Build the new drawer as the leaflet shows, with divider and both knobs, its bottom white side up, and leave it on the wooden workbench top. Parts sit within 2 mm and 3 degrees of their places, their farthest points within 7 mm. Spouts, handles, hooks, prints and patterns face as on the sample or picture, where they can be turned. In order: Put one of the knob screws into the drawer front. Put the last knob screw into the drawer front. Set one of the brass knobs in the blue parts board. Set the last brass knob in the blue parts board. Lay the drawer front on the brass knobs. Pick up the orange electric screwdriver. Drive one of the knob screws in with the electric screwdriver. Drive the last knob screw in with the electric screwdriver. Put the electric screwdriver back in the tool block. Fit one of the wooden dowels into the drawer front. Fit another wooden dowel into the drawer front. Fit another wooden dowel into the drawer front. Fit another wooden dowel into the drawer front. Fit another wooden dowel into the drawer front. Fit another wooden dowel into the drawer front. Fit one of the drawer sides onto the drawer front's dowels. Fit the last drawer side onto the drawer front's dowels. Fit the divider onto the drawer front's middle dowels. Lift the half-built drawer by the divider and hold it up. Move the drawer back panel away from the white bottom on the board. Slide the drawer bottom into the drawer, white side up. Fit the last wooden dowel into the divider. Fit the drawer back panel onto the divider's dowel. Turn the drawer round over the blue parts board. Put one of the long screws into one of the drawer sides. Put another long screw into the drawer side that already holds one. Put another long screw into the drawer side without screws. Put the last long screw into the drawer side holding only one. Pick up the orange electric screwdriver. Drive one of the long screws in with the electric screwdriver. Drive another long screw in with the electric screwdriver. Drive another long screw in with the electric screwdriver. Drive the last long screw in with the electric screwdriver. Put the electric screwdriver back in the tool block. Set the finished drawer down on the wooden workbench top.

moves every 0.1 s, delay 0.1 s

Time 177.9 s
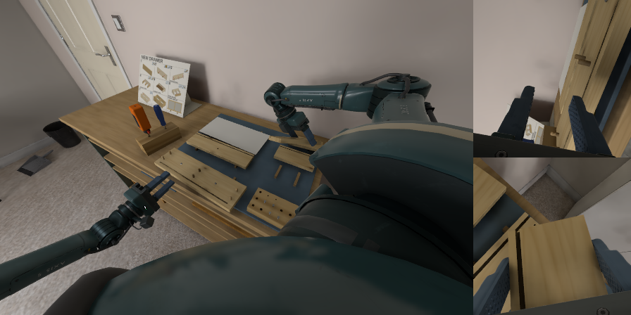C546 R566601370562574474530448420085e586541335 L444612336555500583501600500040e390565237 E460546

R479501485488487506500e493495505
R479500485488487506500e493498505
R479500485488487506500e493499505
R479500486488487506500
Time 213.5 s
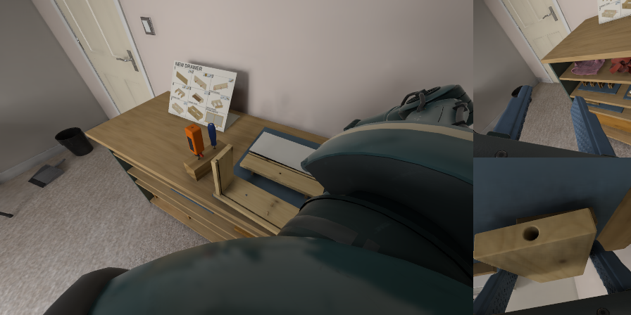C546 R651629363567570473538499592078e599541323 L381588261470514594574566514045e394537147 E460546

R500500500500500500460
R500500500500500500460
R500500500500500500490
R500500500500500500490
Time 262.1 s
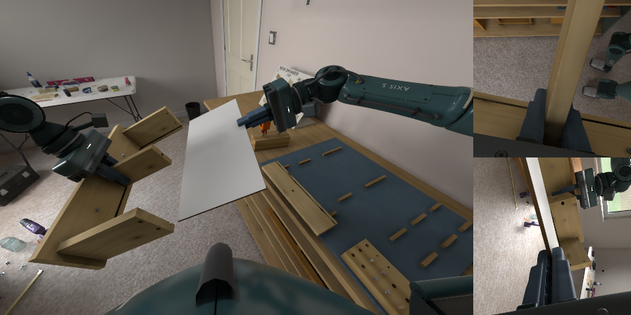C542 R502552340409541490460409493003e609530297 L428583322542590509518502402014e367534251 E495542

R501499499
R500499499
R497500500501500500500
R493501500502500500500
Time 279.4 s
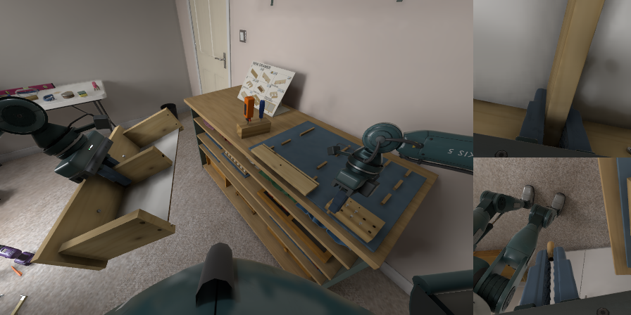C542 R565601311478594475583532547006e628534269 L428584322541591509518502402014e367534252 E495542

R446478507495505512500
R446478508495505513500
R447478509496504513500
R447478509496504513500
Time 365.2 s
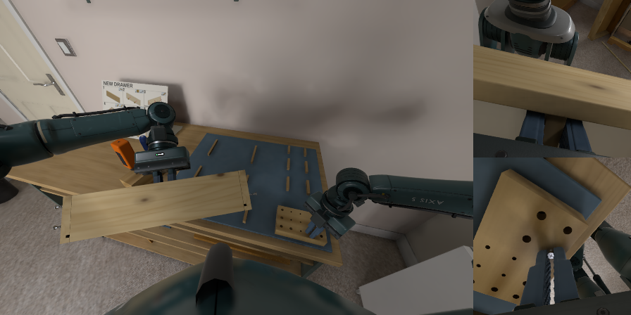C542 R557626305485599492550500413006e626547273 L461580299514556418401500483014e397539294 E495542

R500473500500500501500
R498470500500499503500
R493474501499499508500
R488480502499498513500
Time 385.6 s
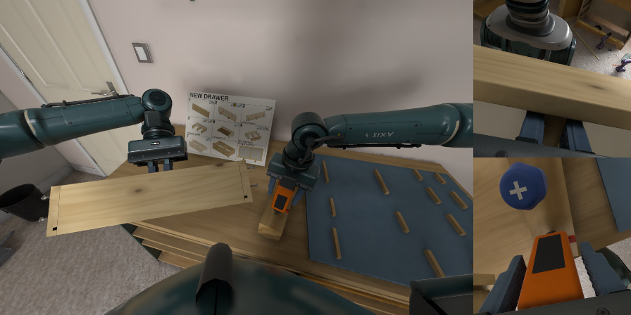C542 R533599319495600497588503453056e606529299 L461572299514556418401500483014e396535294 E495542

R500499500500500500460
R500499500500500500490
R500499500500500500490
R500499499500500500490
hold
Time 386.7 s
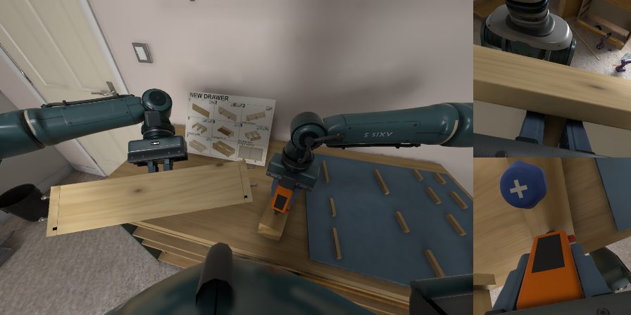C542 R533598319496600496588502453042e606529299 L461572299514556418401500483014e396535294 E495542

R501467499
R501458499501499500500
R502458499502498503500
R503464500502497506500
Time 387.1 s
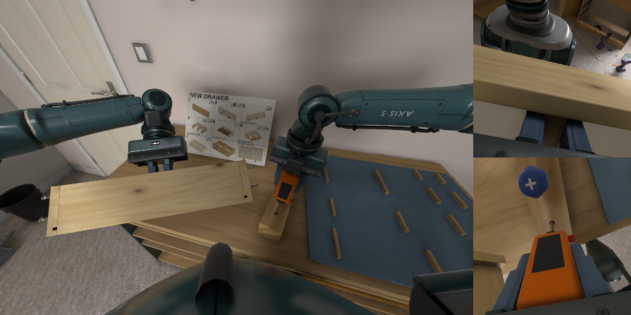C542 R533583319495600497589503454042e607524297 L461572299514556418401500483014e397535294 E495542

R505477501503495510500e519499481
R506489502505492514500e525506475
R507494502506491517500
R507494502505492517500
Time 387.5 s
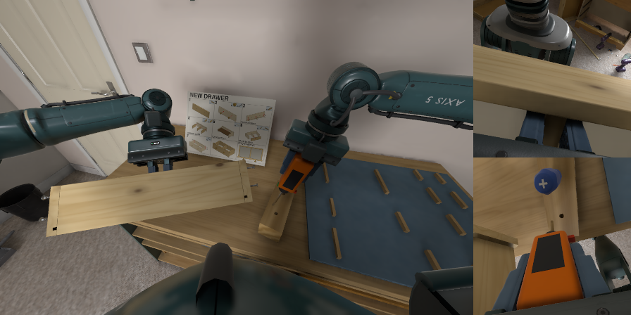C542 R535575320478598502590521463042e615523289 L461572299514556418401500483014e397535294 E495542

R507494501505492516500
R506494501506491516500
R506493502506491516500
R507493501505491517500
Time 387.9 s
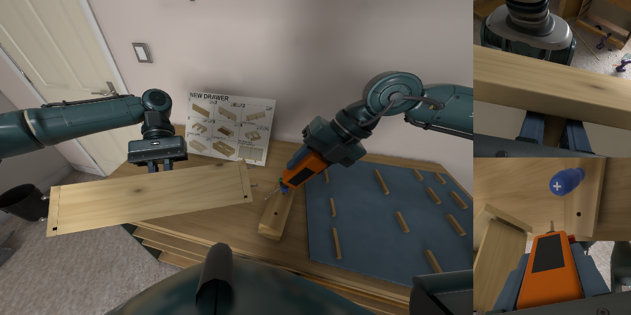C542 R538573321454589505586546477042e624530277 L461572299514556418401500483014e397535294 E495542

R507493501505492517500
R508493501506492516500
R508492501506491516500
R507492501505491517500
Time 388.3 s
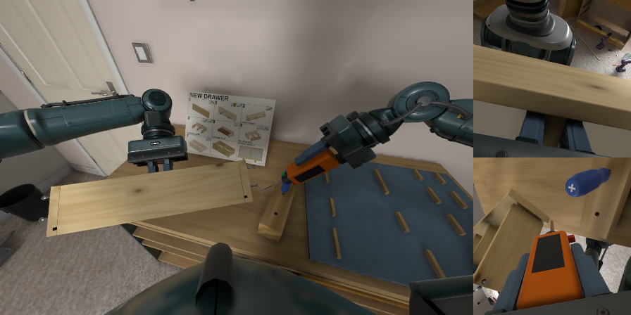C542 R541570321434575505574567492042e629535266 L461572299514556418401500483014e396535294 E495542

R508492501505491517500
R508492500506491516500
R508492500506492516500
R508492500506492516500
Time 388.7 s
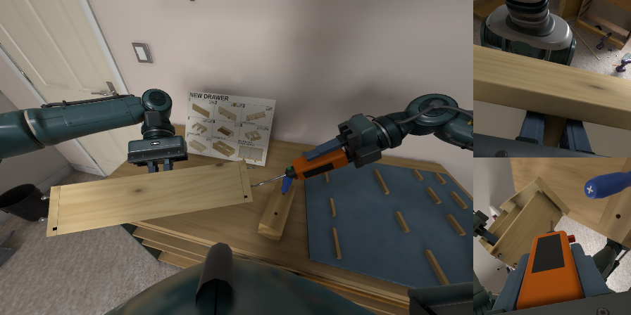C542 R545567322417556500556583507042e631538259 L461572299514556418401500483014e396535294 E495542

R509492500506491517500
R510491500506491517500
R509491499505491517500
R509491499505491516500
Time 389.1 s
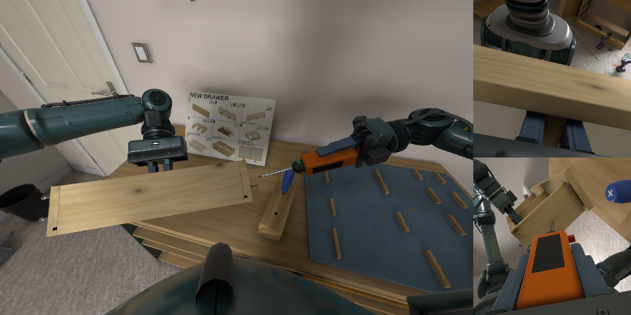C542 R549564322406534493532593520042e632539257 L461572299514556418401500483014e396535294 E495542

R510491499506491516500
R510491499506492516500
R507493499505493515500
R503494498504494512500
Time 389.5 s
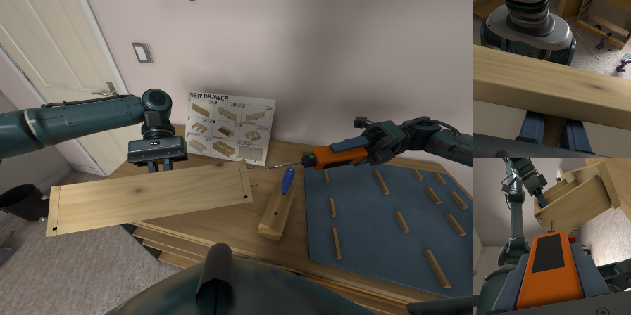C542 R553561322402512483506595531042e631541261 L461572299514556418401500483014e396535294 E495542

R494496497502496507500
R487498496501498503500
R489499496
hold
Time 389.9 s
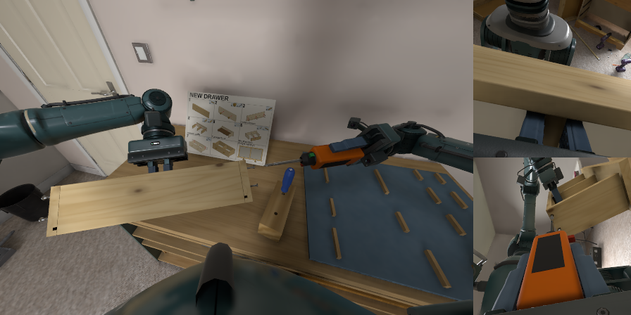C542 R550560321403504478496594534042e630542264 L461572299514556418401500483014e397535294 E495542

hold
hold
R496499498499500500500
R492500498499501500500
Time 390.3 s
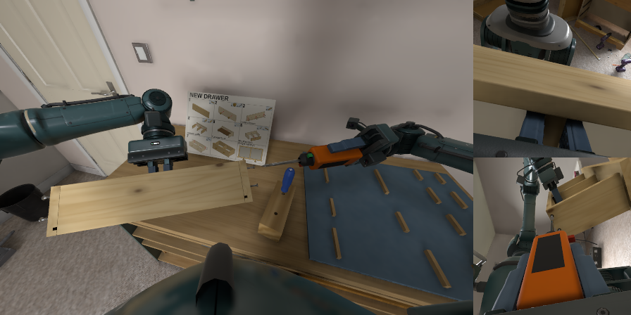C542 R549560321403504478496594534042e630542264 L461572299514556418401500483014e396535294 E495542

R491500497
R492500498
R493499498
R495499498499500500500
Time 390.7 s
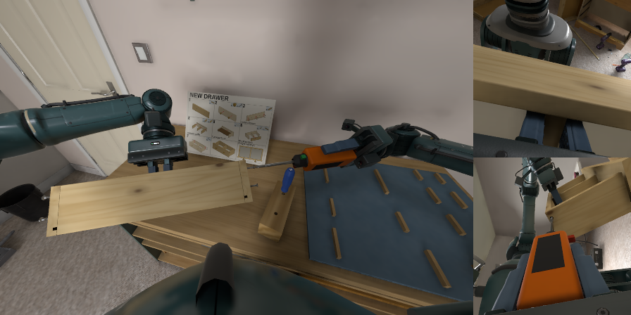C542 R545560320402504479496594533042e630542265 L461572299514556418401500483014e396535294 E495542

R496499498 L501497500
R495499498 L503497500
R495499497 L504497501
R493499497
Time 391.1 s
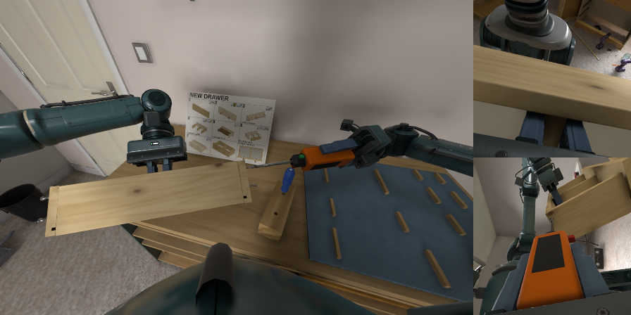C542 R545560320402504479496595532042e630542265 L461572298514556418401500483014e396535294 E495542

R493500497 L505497501501499501500
R492500496500499501500
R491499496 L507497501502499501500
R490499496 L507497502
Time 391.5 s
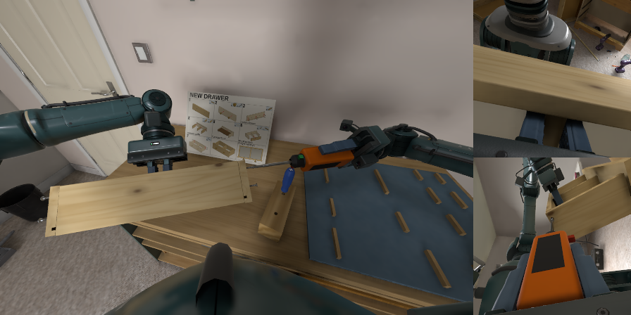C542 R544560320402503479496594533042e630542265 L461572298514555418401500483014e396535294 E495542

R488499495e499497505 L508497502
L508497502
R487499494 L509496502
R486500494 L509496502
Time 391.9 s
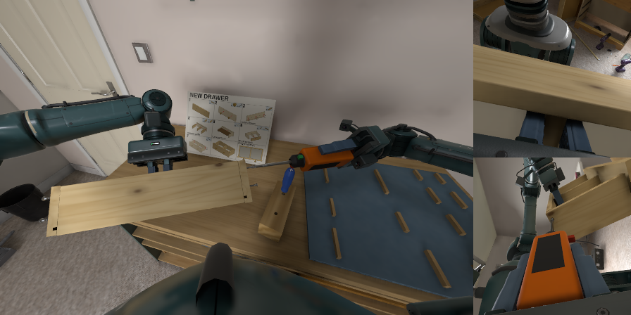C542 R544560320402503479496594533042e630541265 L461573298514555418401500483014e396535294 E495542

hold
R485499495
L510496502
L510497502502498502500
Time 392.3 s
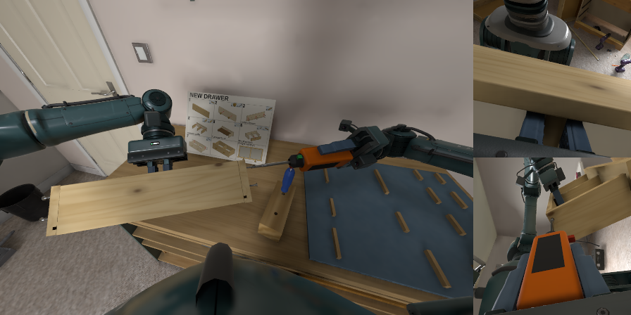C542 R544560320402503479495594533042e630541265 L461572298514555418401500483015e396535294 E495542

hold
hold
hold
hold
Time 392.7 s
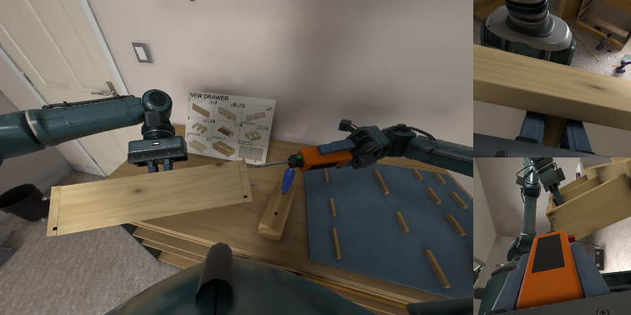C542 R543560320402503479496594533042e630541265 L461573298514555418401500483015e397535294 E495542

R487500494
R486500494
L509496502
hold
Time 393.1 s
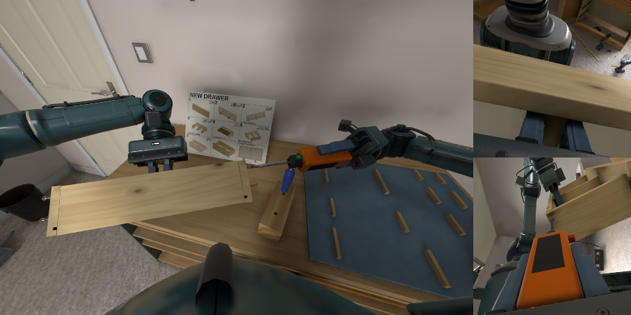C542 R543560320402503479496594533042e630541265 L461573298514555418401500483015e397535294 E495542

hold
R486499494
hold
hold
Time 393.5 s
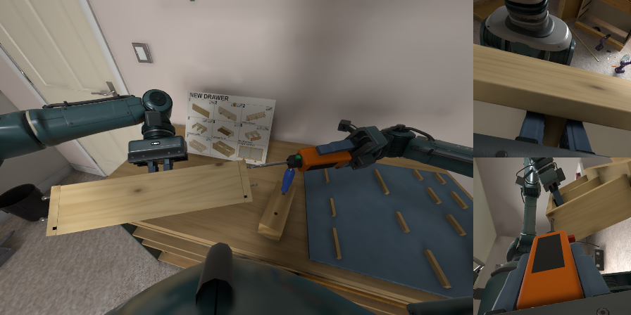C542 R543560319402503479495594533042e630541265 L461572298514555418401500483015e397535294 E495542

R486500495 L510497502
hold
R486500494
hold
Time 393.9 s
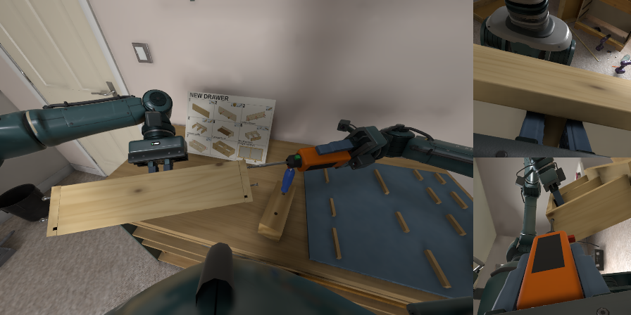C542 R542560319402503479495594534042e629542266 L461572298514555418401500483015e397536294 E495542

R486500494
hold
R486500495
R486500494
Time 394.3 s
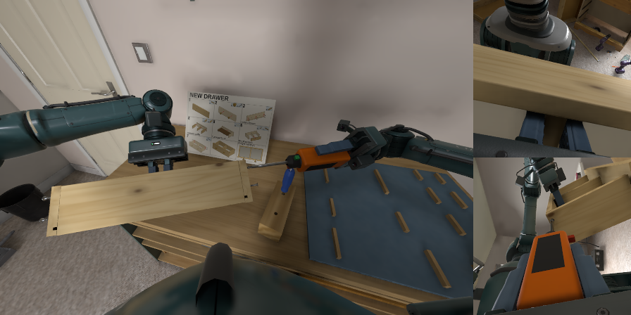C542 R542560319402503479495594534042e629542266 L461572298514555418401500483015e397536294 E495542

R486500494
R486500494
hold
R485499494
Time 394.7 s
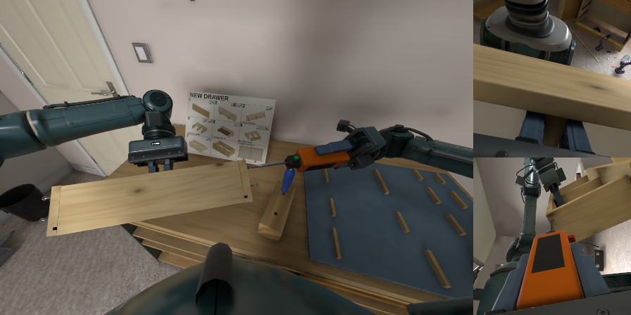C542 R542560319402503479495594534042e629542266 L461572298514555417401499483015e397536294 E495542

hold
hold
R486500494
R485500494
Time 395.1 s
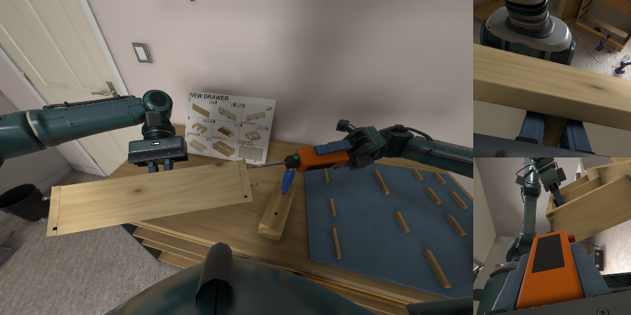C542 R541560319402503479495594534042e629542266 L461572298514555417401500483015e397536294 E495542

hold
hold
R485500494
hold
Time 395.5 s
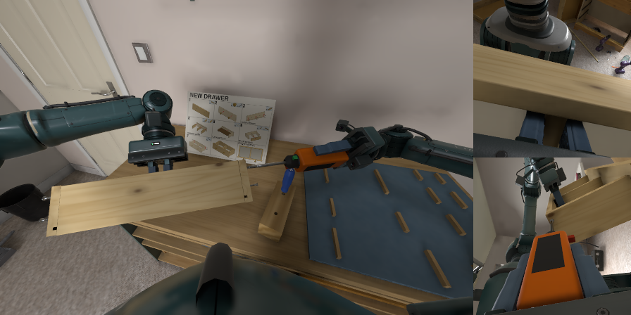C542 R541560319402503479495594534042e629542266 L461572298514555417401500483015e397536294 E495542

hold
R485500494
L511497503
R485500494
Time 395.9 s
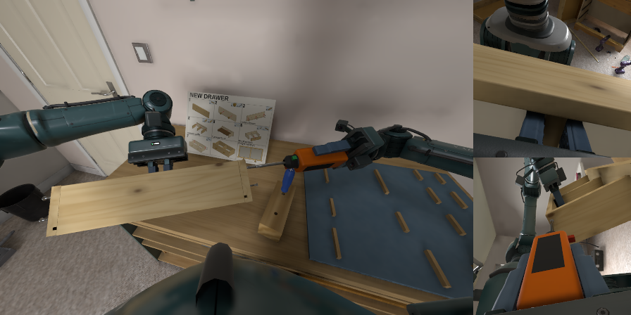C542 R541560319402503479495594534042e629542266 L461572298514554417401500483015e397536294 E495542

hold
L510496502
hold
hold
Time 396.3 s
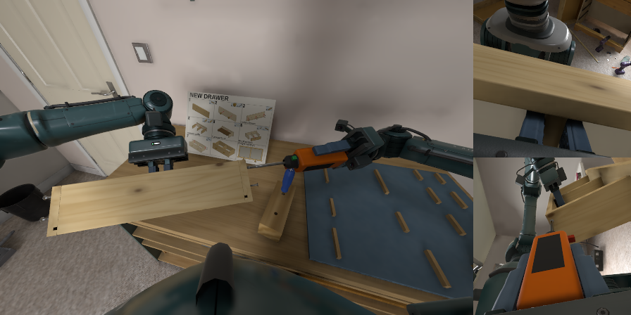C542 R541560319402503479495594535042e629542266 L461572298514554417401500483015e397536294 E495542

hold
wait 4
R489500495 L508497502504499501500
R492500497 L506498502
R496500498 L503498501503500501500
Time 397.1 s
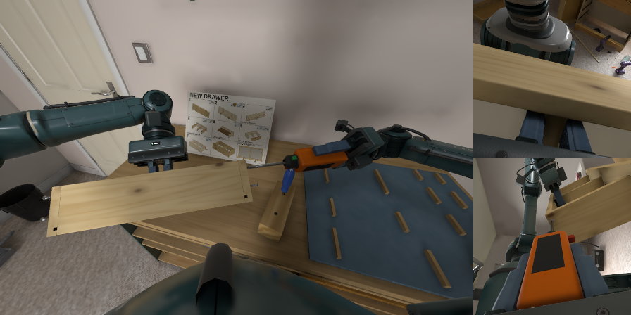C542 R541560319402502479495594534042e629542266 L461572298514554417401500483015e397536294 E495542

R500500499498500498500 L501498501
R506500500 L500497501
R513500502
R520501501
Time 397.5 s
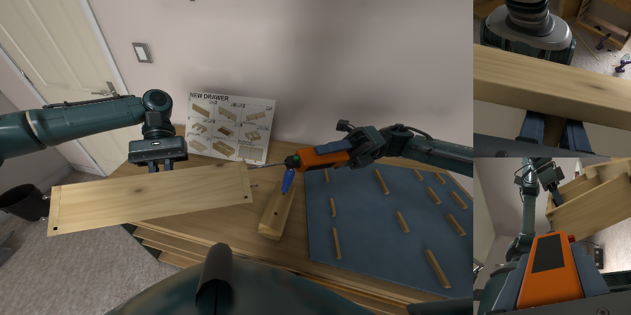C542 R542560319402504478496594533042e629542266 L461572299514556418401499483015e397536294 E495542

R522502499
R514505491 L500498500
R505509484
R500510483
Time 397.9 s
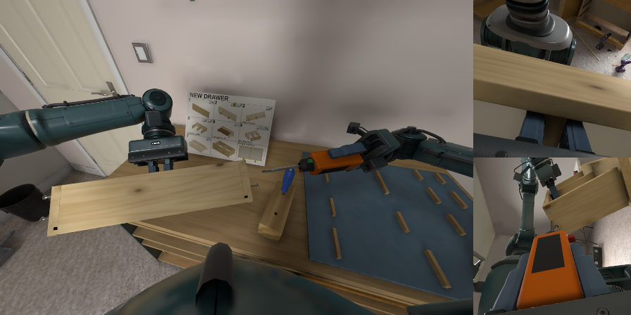C542 R549562317402504478497594533042e630541262 L461572299514556418401499483014e397536294 E495542

R500508486
R500504492
hold
hold
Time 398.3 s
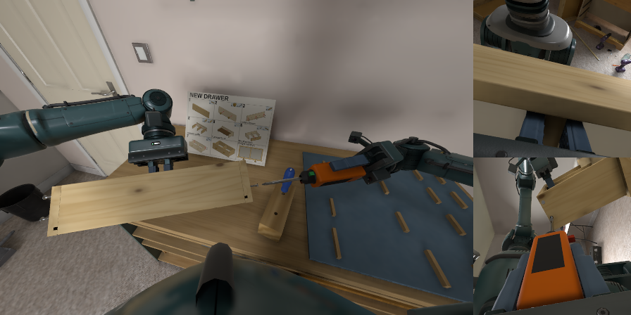C542 R549565313402504478497594533042e632541258 L461572299514556418401499483014e397536294 E495542

hold
R497500499499500501500
R494500498
R493500498
R494499498
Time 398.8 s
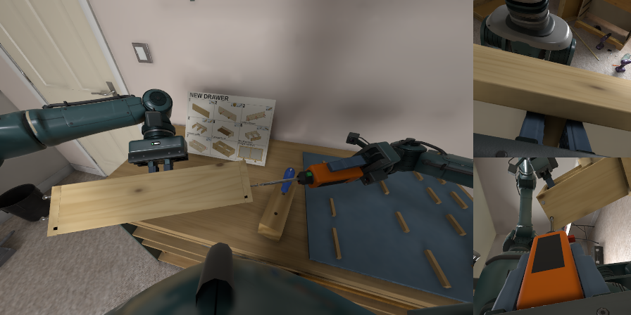C542 R547566312402503478496595532042e631542259 L461572299514556418401499483014e397536294 E495542

R496499498 L501497500
R496499498 L503497501502499499500
R495499498 L504497501
R494499497 L505497501501498499500
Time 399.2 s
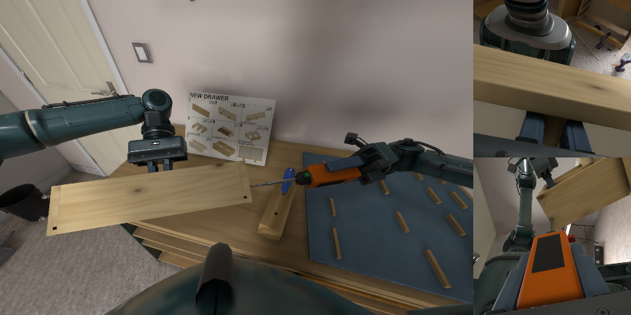C542 R547566312402503478496595532042e631542259 L461572299514556418401500483014e396536294 E495542

R493499497500500501500 L506497501501497500500
R493499497 L506497502
R492499497 L507497502502497499500
R490499496 L508497502502496499500
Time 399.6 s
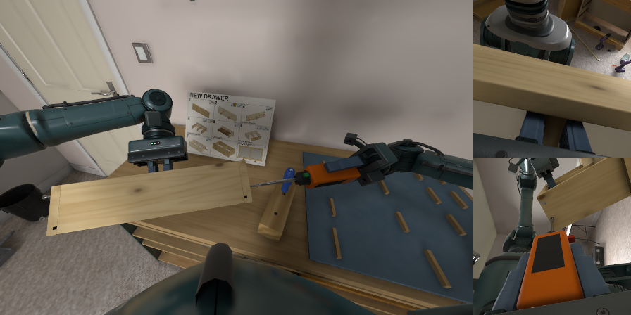C542 R546566312402502478495595532042e631542259 L461572299514555418401500483014e397536294 E495542

R489499496 L509497502
R488499495 L510497502
R488499495 L511497502502495499500
R487499496499500500500
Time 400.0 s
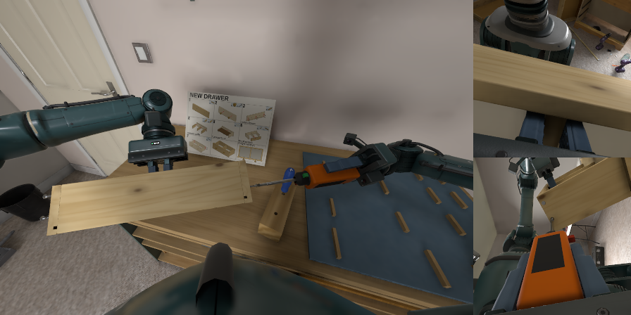C542 R546566312402502478495594532042e631542259 L461572299514555418401500484015e397536294 E495542

R486499496
R486499495 L511497503
hold
hold
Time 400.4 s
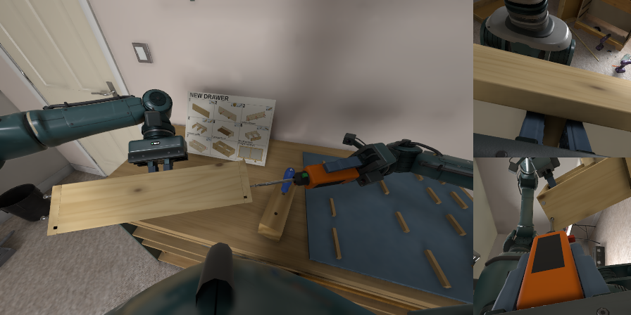C542 R545565312402502478495595532042e631542259 L461572299514555418401500484015e397536294 E495542

hold
hold
hold
hold
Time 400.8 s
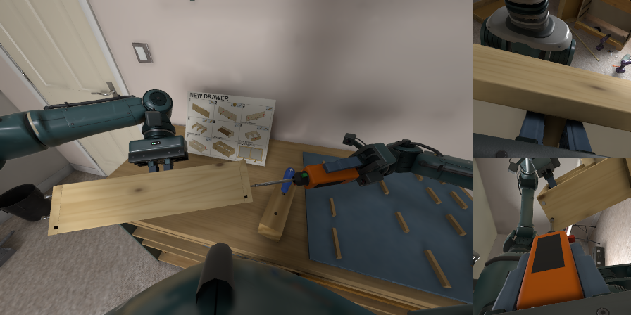C542 R545565312402502478495595532042e631542259 L461572299514555418401500483015e397536294 E495542

R487499495
hold
R487499495
hold
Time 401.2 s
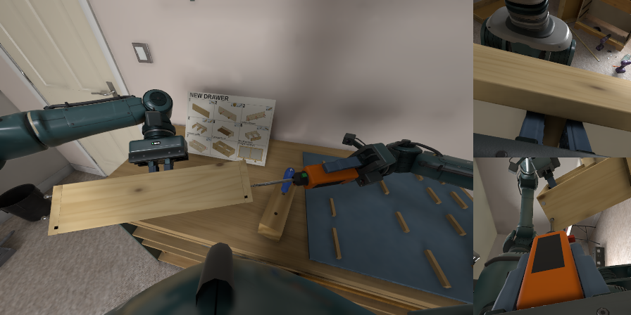C542 R545565312402502478495594532042e631542259 L461572299514555418401500483015e397536294 E495542

R487499495
hold
R487499495
L511497502503494500500
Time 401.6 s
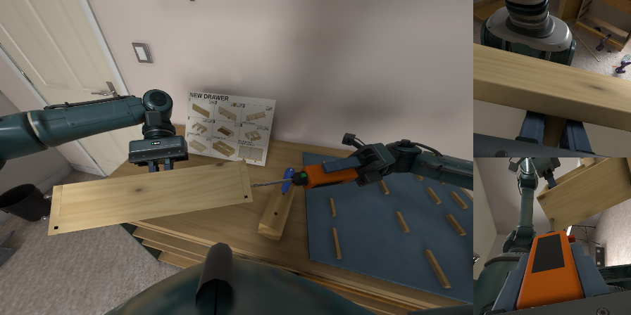C542 R544565311402502478495594533042e631542259 L461572299514555417401500483015e397536294 E495542

R487500495
hold
R486499495
hold
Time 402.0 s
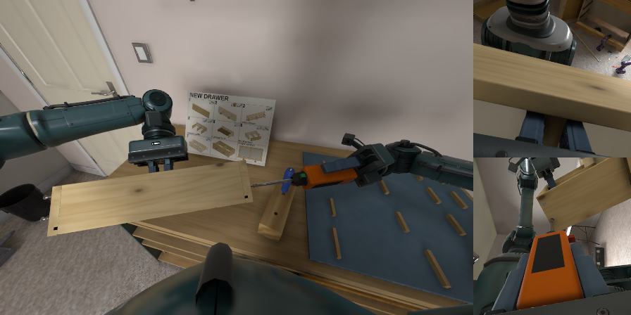C542 R544566311402502479495594533042e631542259 L462572298514555418402500483015e397536294 E495542

hold
R487499495
R486499495 L511497503
hold
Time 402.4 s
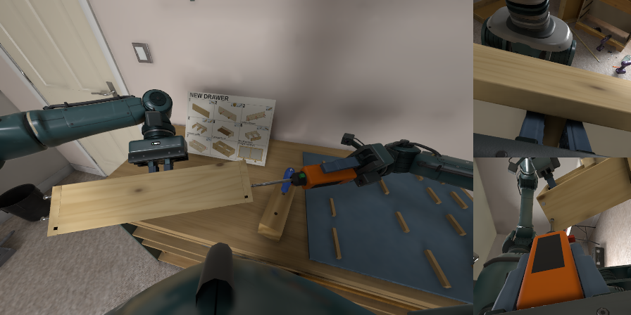C542 R544565311402502478495594533042e631542260 L462572298514555418402500483015e397536294 E495542

hold
hold
R486499495
hold
